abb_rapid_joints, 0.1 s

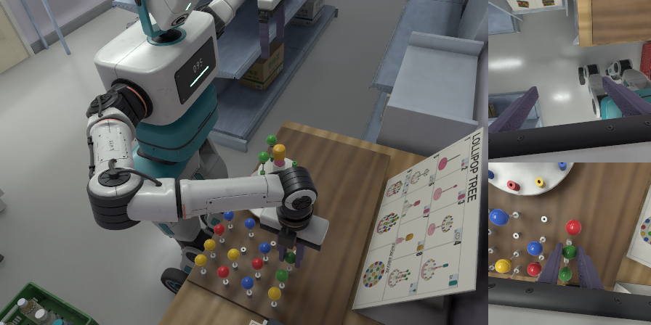R joints 108 49 -112 86 -77 82 -53, 517 -310 84, 0 1 -100, 100 -5 0, 27. L joints 138 76 -93 132 129 -113 64, 250 299 259, 0 0 -100, 0 -100 0, 128. Torso joints 356. Base. Camera 612 -690 823, -31 61 -73, 92 40 -6
T_ROB_R: MoveAbsJ [107.8,48.8,-112.4,85.9,-77.2,82.1,-53.0], vmax, fine, tool0;
T_ROB_R: g_MoveTo 26.6;
T_ROB_L: MoveAbsJ [137.6,75.7,-93.2,131.5,129.3,-112.6,63.7], vmax, fine, tool0;
T_ROB_L: g_MoveTo 128.0;
Set_torso [355.7];
Set_base [0.0,0.0,0.0];

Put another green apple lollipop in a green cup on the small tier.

T_ROB_R: MoveAbsJ [108.2,48.8,-112.2,85.9,-77.0,82.7,-53.0], vmax, fine, tool0;
T_ROB_R: g_MoveTo 20.6;
Set_base [-0.2,0.0,0.0];
